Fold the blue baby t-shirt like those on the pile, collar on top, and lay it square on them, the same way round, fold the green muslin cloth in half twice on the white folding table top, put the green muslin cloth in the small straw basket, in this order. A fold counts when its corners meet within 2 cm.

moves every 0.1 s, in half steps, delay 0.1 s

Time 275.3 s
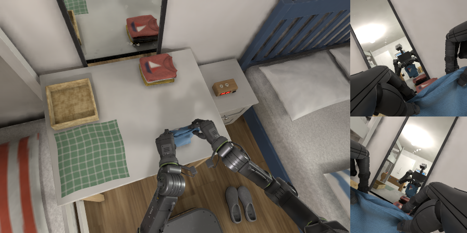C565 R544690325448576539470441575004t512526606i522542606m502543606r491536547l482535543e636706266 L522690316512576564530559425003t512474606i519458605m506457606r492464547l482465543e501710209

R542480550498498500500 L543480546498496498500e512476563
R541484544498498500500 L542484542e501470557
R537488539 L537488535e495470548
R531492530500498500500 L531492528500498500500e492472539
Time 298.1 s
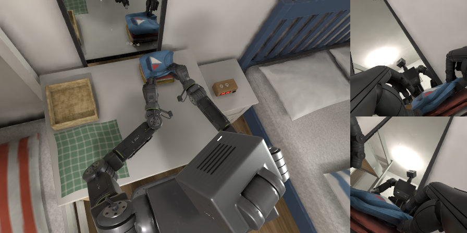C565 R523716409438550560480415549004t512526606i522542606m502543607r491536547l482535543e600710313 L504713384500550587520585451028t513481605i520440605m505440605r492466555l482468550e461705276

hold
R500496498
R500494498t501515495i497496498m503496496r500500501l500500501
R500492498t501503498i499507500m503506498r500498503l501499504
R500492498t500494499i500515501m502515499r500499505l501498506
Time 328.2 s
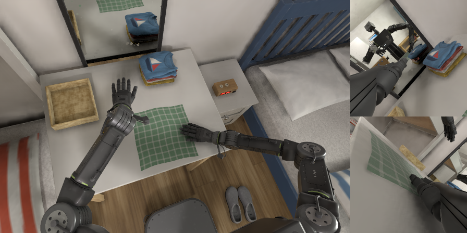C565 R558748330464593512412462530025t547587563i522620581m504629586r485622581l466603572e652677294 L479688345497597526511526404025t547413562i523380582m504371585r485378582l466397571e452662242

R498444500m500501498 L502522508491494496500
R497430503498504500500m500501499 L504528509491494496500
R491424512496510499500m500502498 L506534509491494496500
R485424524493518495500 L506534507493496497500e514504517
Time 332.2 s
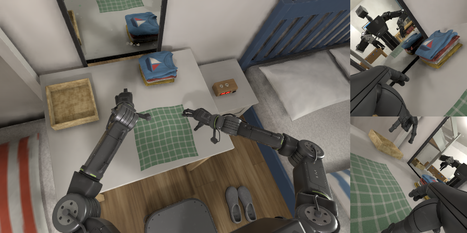C565 R551723343475596512423473558077t529503606i520592603m505594605r491534565l479533565e649678296 L480700348501599516517516403081t513510603i520411604m505410605r491467555l482467550e457665247

Rt494495498r501500497l501501495
Rt495502500i500496501m500497500 Lt500499500i500502500m500502500
R498498502498502500500t496508501i500488501m500492500 Lt500493501i500507501m500507500
R495498505498504500500t498513501i500484501m500487500 L502498500498498498500t500489501i500512501m500512500
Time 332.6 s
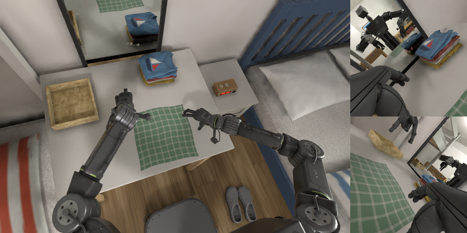C565 R551723343475596512423473558081t514491604i520587604m505589605r492534556l482533550e649678296 L480700348501599516517516403081t513509604i520412605m505411605r491467555l482468550e457665247

R492498512496510499500t499514500i500487500m500487500 L502500502t500485501i500514501m500512500
R489498517494514499500t500512500i500488500m500487500 L503500503496498499500t500488500i500512500m500512500
R487498525491518498500t500512500i500489500m500488500 L503502503496498499500t500489500i500511500m500512500
R482500531489522498500i500495500m500489500 L503504503495496497500i500510500m500512500
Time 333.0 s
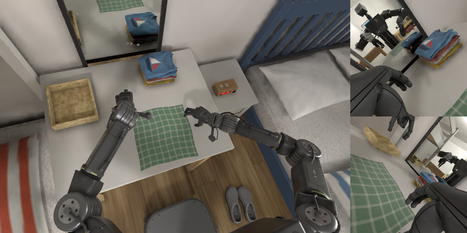C565 R550723346476596511426475563051t513507604i520570605m505573605r492534556l482533550e647679297 L481700349501599514518514403054t513494605i520428606m505426605r491467555l482468550e458664248

R481500535489526496500t500507500i500496500m500495500 L505508505495496497500t500494500i500505500m500505500
R479498535487526497500t500500499i501500500 L505510505495496497500t500496500i500504500m500505500
R481496535487526499500t500504500i500497500m500499500r500500499 L503512505493496497500t500496500
R481498535487526499500t500499500i500499500r499500500 L505512505493496497500t500499500i500502500m500502500
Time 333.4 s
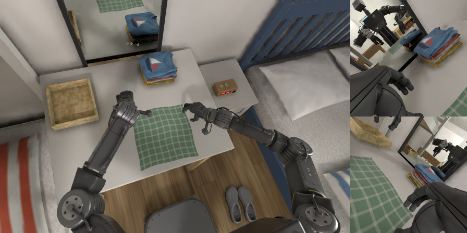C565 R547723351479598507436481574039t513514604i520565605m505565605r492534556l482533550e640681299 L481702350503599511520511403039t513487605i520436606m505435605r491467555l482468550e459665250

R481498535489528498500t500502500 L505514505493496497500t500494499i500504499m500504499r500499499l500500499
R479498535489528496500t500508499i500496500m500496500r500500499l500500499 L505518505495496497500t500499500i500500499m501500500r500499500l500499500
R479498535489526496500t500501500i500499500m501500500r501500500l501500500 L503522505495496497500i500499500m500499500
R479498535489526496500m501500500 L505526505495496497500m500498500r500500501l500500501
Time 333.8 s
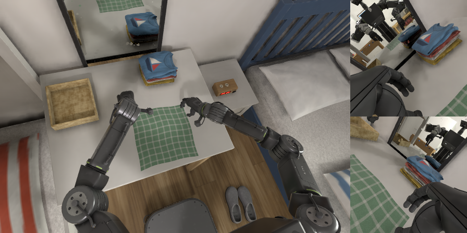C565 R544723357480598503447487583034t513516604i520563605m505564605r491534555l482533550e632682301 L482704351504600508522507403032t513483604i520439605m505438605r491466555l482467550e461665252

R481500535489526498500i500502500m500501500r500500501 L505532505493496497500
R481498535489526498500 L505536505493496497500
R481500535489526498500t500499500 L505546505493496497500
R483500533489524498500 L503554505495496497500
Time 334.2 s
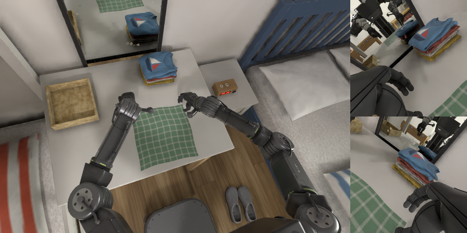C565 R540723364482598498461494592035t513516604i520563605m505564605r492534556l483533550e623682303 L483710352506600504525502403036t513485605i520436605m505436605r491466556l482467551e464667254

R486500528491520498500 L503560503496496499500
R490502519493516497500e463484510 L502564502
R494512510e474492504 L504564499
R498528502 L503564497
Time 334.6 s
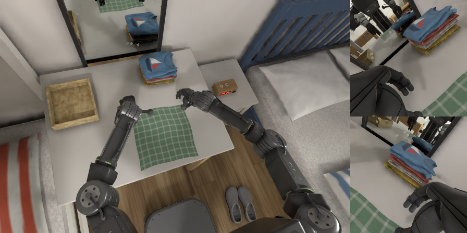C565 R537724368483598495472500596035t512516604i520563605m505564605r492534556l483533550e615680305 L483721353507600501527499404036t513485605i520436605m505436605r491466556l482467551e468670256

R500538500 L502556498
R502544498 L502546498
R500538498 L500536498
R502530498 L502526498
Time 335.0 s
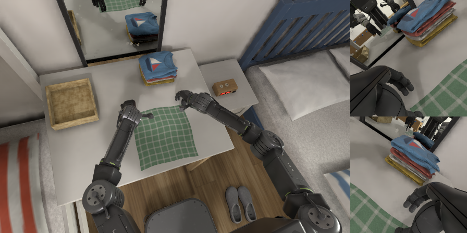C565 R537730369483598495473500596035t512516604i520563605m505564605r492534556l483533550e613681304 L483730353507600501527499404036t513485605i520436605m505436605r491466556l482467551e471674256

R502518498 L502516498
hold
hold
hold
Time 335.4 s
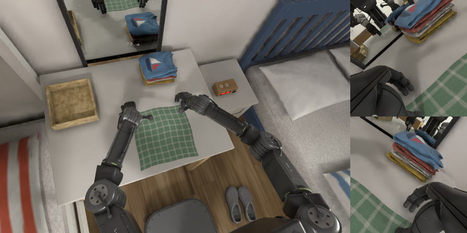C565 R537733369483598495473500596035t512516604i520563605m505564605r492534556l483533550e612683304 L483733353507600502527500404036t513485605i520436605m505436605r491466556l482467551e473676256

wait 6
R502500498 L502500498
R502502498 L502502498
L502504498
R500504498 L502504498
R500504498
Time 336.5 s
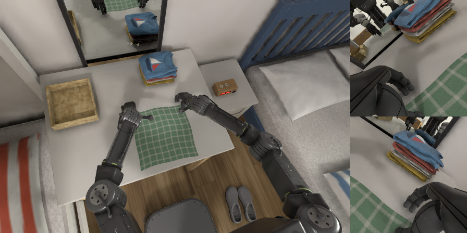C565 R537734369483598495473500596035t512516604i520563605m505564605r492534556l483533550e612683303 L483734353507600502527500404036t513485605i520436605m505436605r491466556l482467551e473676256

R500504498 L501502496
R499504496 L501502496
R499504496 L502504498
L502504498
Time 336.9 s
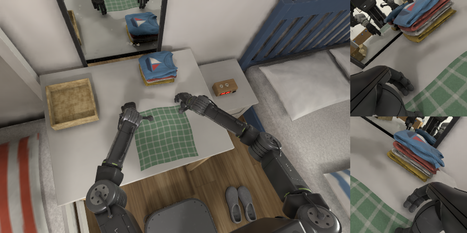C565 R537735369483598495473500596035t512516604i520563605m505563605r492534556l483533550e612683303 L483735353507600502527500404036t513485605i520436605m505436605r491466556l482467551e473676256

hold
Rm501499501 L500504498m500500501
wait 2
Lm500500501
hold
Rm500500501 Lt501499500
R499504496500500502500
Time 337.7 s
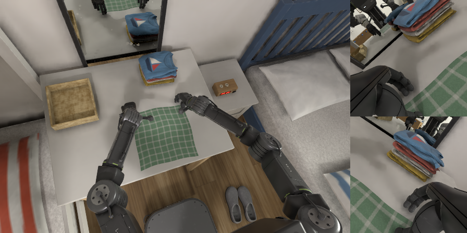C565 R537735369483599496473500596035t512516604i520563605m506563605r492534556l483533550e612683303 L484735353506600502527500404036t512485605i520436605m505437605r491466556l482467551e474676257

R499504496505500503500 L501504496502498500500
R499504496507500503500
R499502496509500502500 L501504496504500499500m500499501
R499504496507500503500 L500504498502500500500
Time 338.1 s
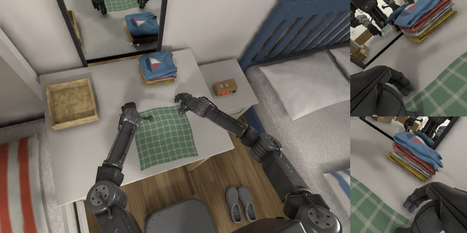C565 R537735369482598499473496596035t512516604i520563605m506563605r492534556l483533550e613684303 L484735353506600503527501404035t513485605i520436605m505437605r491466556l482467551e473677256

hold
hold
hold
Rt501500500i500499500m500497499 Lt500498500i500502500m500502500
R502504498t501504500i500495500m500494499 L501504496t500495500i500505500m500506500
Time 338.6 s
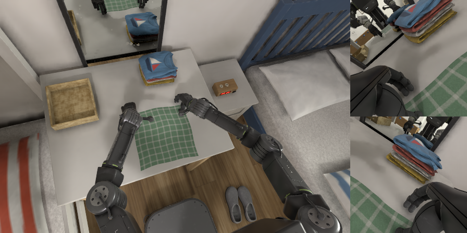C565 R537735369481598501473494596035t512516604i520563605m506563606r492534556l483533550e613685302 L484735353507600504527502404035t513485604i520437605m505437606r491466556l482467551e473677256

R503504495 L501504494i500505500
R503504493i500495500m500495500 L502504491t500495500i500505500m500506500
R502504491t500503500i500495500m500496500 L502504491t500495500i500505500m500506500
R502504491t500503500i500495500m500496500 L502504491i500505500m500506500
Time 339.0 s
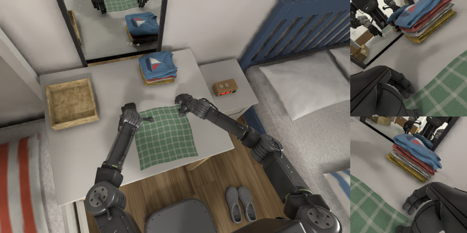C565 R537735368481598501473494596026t513519604i520558605m506557605r492534556l483533550e614685302 L484735352507600504527502404025t513481605i520442605m505443605r491466556l482467551e473677255

R502504491i500495500m500495500 L502504491t500495500i500505500m500506500
R502504491t500502501i500495500m500495500 L502506489t500495500i500505500m500506500
R502504491t500502501i500495500m500495500 L502506489t500495500i500505500m500506500
R502504491t500502501i500495500m500495500 L502506489t500495500i500506500m500506500
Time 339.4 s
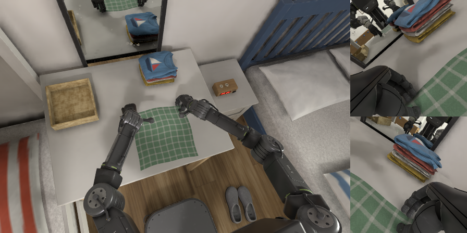C565 R538735367481598501473494596015t513523604i520552605m506551605r492534556l483533550e615685302 L484735351507600504527502404014t513476605i520448605m505450605r491466556l482467551e472677254

R502504491t500503500i500495500m500495500 L502504491t500495500i500506500m500505500
R502504491t500503500i500495500m500495500 L502504491t500495500i500506500m500505500
R502506491t500504500i500495500m500495500 L502506491t500495500i500506500m500505500
R502506489i500495499m500495500 L502506489t500494500i500506499m500505500
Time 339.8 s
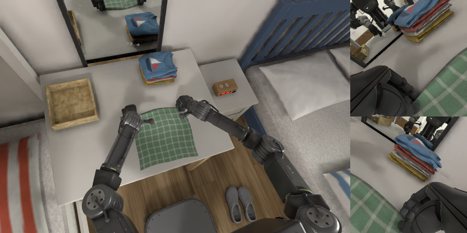C565 R538735366481598501473494596006t513527604i520546606m506546605r492534556l483533550e616686301 L484735350507600504527502404002t513471605i520455606m505456605r491466556l482467551e471678253

R502506489t500504500i500494499m500495500 L502504489t500494500i500506498m500505500
R502506491t500504500i500495499m499495500 Lt500494500
Rt500504500m499496500 Lt500493499i499503499m500503499
Rt500505500 Lt501489496i498504498m499506497r500500499l501500499
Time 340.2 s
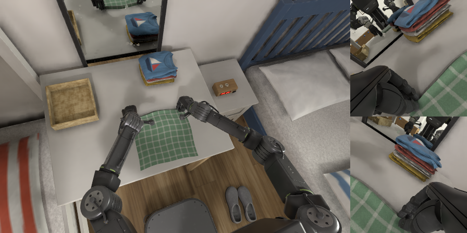C565 R538735365481598501473493596000t513531605i520540605m506541605r492534556l483533550e617686301 L485734349506600504527502404000t513469606i521459605m506458607r491466556l482467551e470678252

Rt500506500i499498499 L501508496t501482493i496508497m498509495r500500497l501500498
Rt500507500 Lt502477490i496510495m498512493
Rt500508499 Li496510496m499511494l501500498
Rt500509497i499497499m500496498r500500499 Lr500500498l501500498
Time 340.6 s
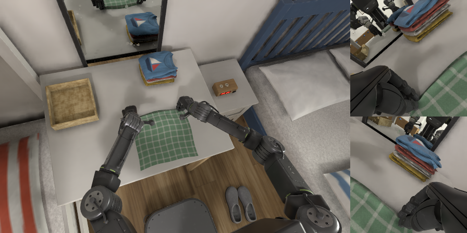C565 R538734365481598501473493596000t513532606i520540605m505541606r492534556l483533550e617686301 L485735349507600504527502404000t513467605i522460605m504461605r492466553l482467549e470678252

Rt501516494i498494498m499493497r500500498l500500498 Lr500500498
Rt502522490i496491496m499490494r500500497 Lr500500498l500500498
Rm499489495l500500498 Lr500500498l500500498
Ri497491496r500500498l500500498 Lr500500498
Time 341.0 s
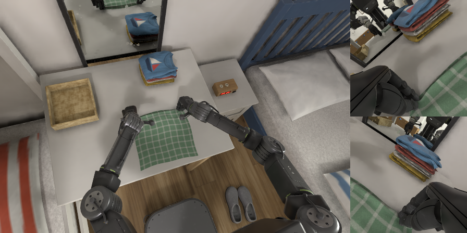C565 R538735365481598501473493596000t513534605i520540605m504541605r492534554l482533549e617686301 L485735349507600504527502404000t513467605i521459605m504461605r492466552l483467547e470678252

R503506497r500500498 L500504498r500500498l500500498
R503502497m501491495r500500498l500500498 L500500498502500502500r500500498
R503498497r500500498 L499496496r500499498l500499498
R501490496r500500498l500501498 L501488496505500503500
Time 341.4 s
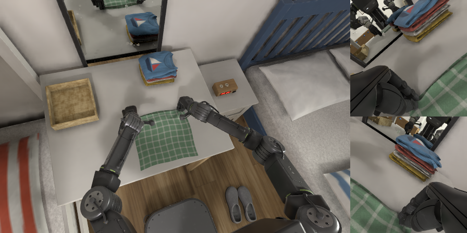C565 R538735364481598501473494596000t513534605i520538604m504539605r492533551l482533546e617686301 L485735349506600504527503404000t513467605i521459605m504461605r492466549l482467544e470678252

R501482494502500498500r500500498 L501480494507500503500
R502472491r500501498l500501498 L504470491509500504500r500499499l500499499
R504466489504502499500t500516494i498495498m499493496 L503466487511500504500
R505464485504502501500t500511497i499497499m499496498l500501498 L504464483511500504500
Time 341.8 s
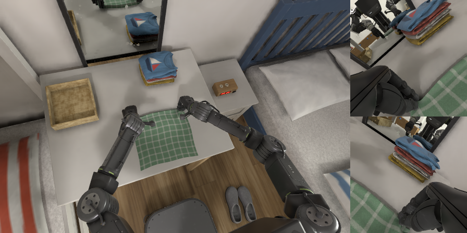C565 R538732364482598502473493596000t514534605i520538604m505540605r492534549l482534544e618686301 L485731348504600508527507404000t513467605i521459605m504461605r492465548l482466543e468678250

R506466482506500501500r499501499 L506466480509500502500r499499499l500499500
R506470480507500503500 L506470480507500503500
R504474483509500502500t500511496m500495497 L506474482506500501500
R505480485507500503500r500501500 L505480485
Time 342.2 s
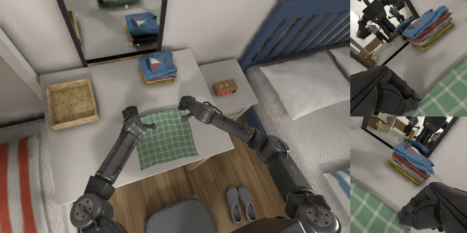C565 R539726361481598505474490596000t513535605i521539604m504540606r491535548l482535543e621685301 L486726346503599514527512405000t512467605i521459605m504461605r491464547l481465543e464678247

R503486487 L503486487
R502492491502500502500
Rl500500501 L501496496
hold
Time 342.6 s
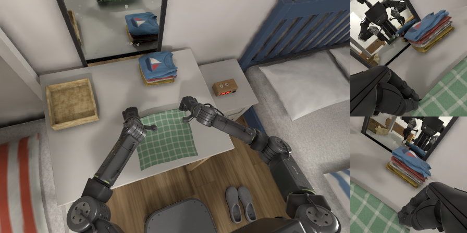C565 R539724360480598508474487596000t514535605i521539604m505540606r492536548l482535543e623686301 L486724344503599515527514405000t512467605i521459605m504461605r491464547l481465543e462678245

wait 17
R501494494502500500500 L501494494502500502500
R502488489 L502488491
R505482485504498501500 L505482485504502501500
R508478480507498503500 L507478478506502501500
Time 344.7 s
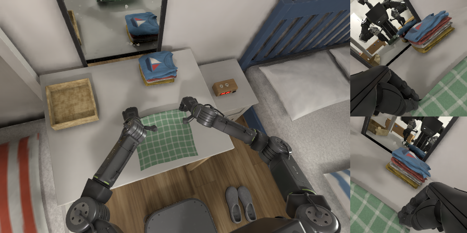C565 R539723359480598509474486595000t514535605i521539604m505540606r492536548l481535544e624686301 L486723343502599516527515405000t512467605i521459605m504461605r491464547l481465543e462678244

R508472474509498504500 L507474470511502502500
R509470465511500504500 L509470465513500503500
R512468460513500503500 L512470460513500503500
R511472457513500503500t500512496m500494497 L513472458513500503500
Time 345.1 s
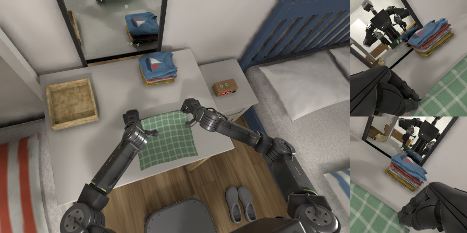C565 R541719355478597514473480594000t514535605i521539604m505540606r492536548l481535544e627686300 L487718339501598522526521406000t512467605i521459605m504461605r491464547l481465543e459678240

R513474456515500505500t500513495i497495498m500493497l500500499e530504489 L512476454515500503500e478502464
R512478454515500505500t500515494i497494497m500493496r500501499 L512478452515500505500
R514480452517500504500t501517493i497493497m499492495 L514482452517500504500
R513482450517500504500t501519492i496492496m498491495 L513484450517500504500
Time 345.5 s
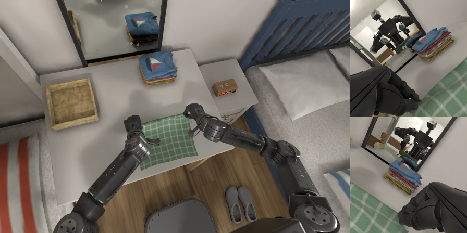C565 R543714348476594523474471592000t514535605i521539605m506540606r492536547l481535543e633687297 L489714332499595530526529408000t512467605i521459605m504461605r491464547l481465543e455679234

R513488450517500504500t500521491i495491496m497490494 L513486450517500504500
R513490450518500506500 L513490450517500504500
R513494448518500506500m498493496 L513496450520500506500
R515500447520500506500 L513500450520500506500
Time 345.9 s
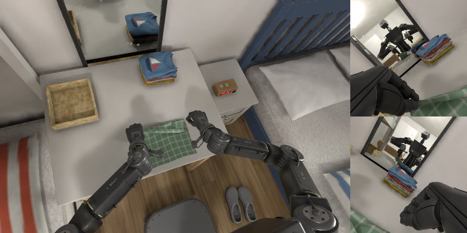C565 R545712340473591532475461589000t512536605i516542605m505536604r492537547l481535543e637689294 L491712324496592540525539411000t512467605i521459605m504461605r491464547l481465543e453681226

R515506449520500506500t500501500i504499500m500506501r500499501l501500501 L515506449520500506500
R513512450522500505500i504500500r500498504l501499503e524518470 L513512450520500506500
R513516450522500505500r500498505l501498505 L513516450520502506500
R514518452520500506500t500504499i500497499m500502501r500499505 L514520452522502505500e500516455
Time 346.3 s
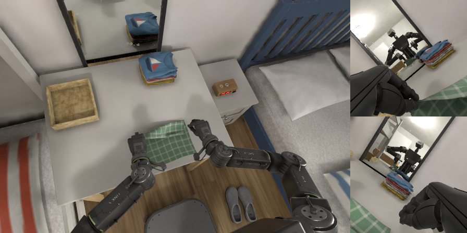C565 R547713333470586541476452584000t513536605i519543606m505538604r492535548l482535544e641693288 L493713317493587549523549416000t512467605i521459605m504461605r491464547l481465543e452684218

R514520452520500506500t500503499i500498499l500499503 L514522452519500504500
R512522452520498506500t499502499i500499499m500502501r500500502 L514522454519500504500
R512526454520498506500t499500499i500500499l500500501 L514526454519500504500
R513528456517500504500r500500501l500500501 L513528456520500506500
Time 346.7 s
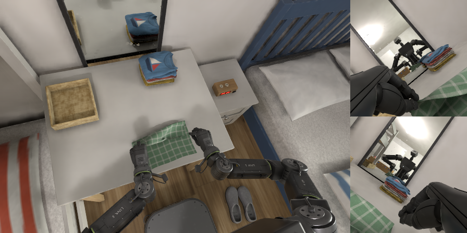C565 R549716324467579552478440577000t513537605i520542605m505539604r492534554l482533548e645696283 L496716309491580560521560423000t512467605i521459605m504461605r491464547l481465543e452687210

R511530457517500504500t499501499 L513530456517500504500
R511532459515500505500t499503499m500502501 L512530460515500505500
R509530465513500505500e507522457 L509530465513500503500
R508528472511500504500r500500499l501500499e505522458 L508528472513500503500
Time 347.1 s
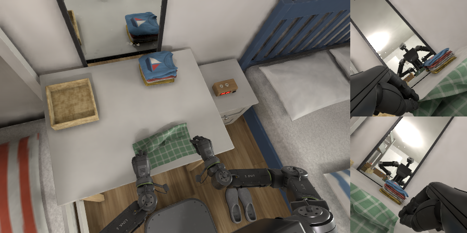C565 R551721318465572559480432571000t513536604i520541605m505539604r492534554l482533549e647700276 L498721302489573567519568429000t512467605i521459605m504461605r491464547l481465543e454691203

R507522478509500502500 L507522478
R506516482506500501500 L506516482507500503500
hold
R501504496t499502499i501501500m499503502
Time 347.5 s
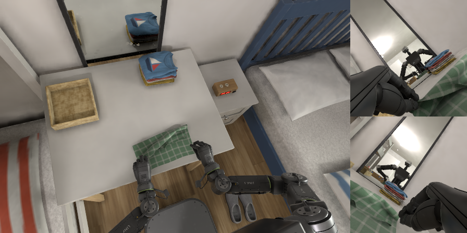C565 R552725314464569563481429567000t513536604i520541605m505539604r492534553l482533548e648702270 L498725299488569571518572433000t512467605i521459605m504461605r491464547l481465543e456693200

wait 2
Rt499502499m500502501
Rr500500499
hold
Rt499502499l500500499
hold
Rr500500499
hold
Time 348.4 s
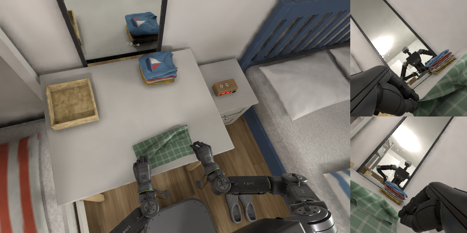C565 R552725314464569563481428567000t513537604i521541605m504540604r492534552l482533547e648703270 L499725298488569571518572433000t512467605i521459605m504461605r491464547l481465543e456693199

Rt499503499l500501499
Rt499502499m499502501
R498500498502500502500t499494500i502508502m499509502l500500501
R494500499t498482501i503520503m500520503r500500502 L500496498
R488502501502498502500t499476500i502524501m499524501r500500503l500500502 L500492498
R482502502504498501500t500480500i500521500m501519500r500500502 L500490498
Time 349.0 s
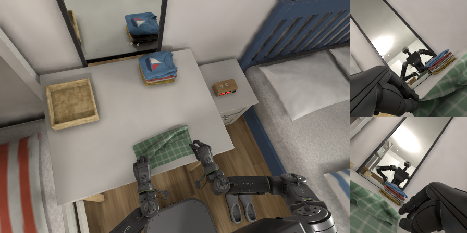C565 R551725314464568564481428566012t511527604i522551608m503553607r492534553l482533548e648703270 L498725298488569571518572433000t512467605i521459605m504461605r491464547l481465543e456693199

R476504503505496503500i499511498m501510499r500500502l500500501 L499488496
R470504505507496505500t501496500i498505498l500500501 L499486496
R469504507507496505500 L499484496
R469506507507496505500i499500499 L499484496
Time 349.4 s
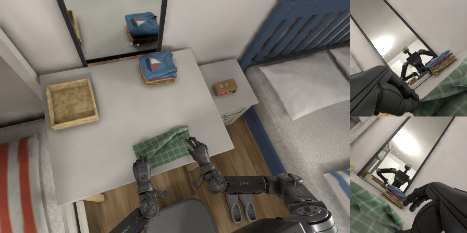C565 R547726315461565565481425564042t512512604i521566606m504567606r492534555l482533549e645705270 L498723298488569571518572433000t512467605i521459605m504461605r491464547l481465543e455692199

R471506507507496503500t500501500m501499499 L497484497
R470504505505494503500l501499501 L497486497
R472504504505496503500i499499500 L500486498
R476504503505496503500t500501500 L500488498
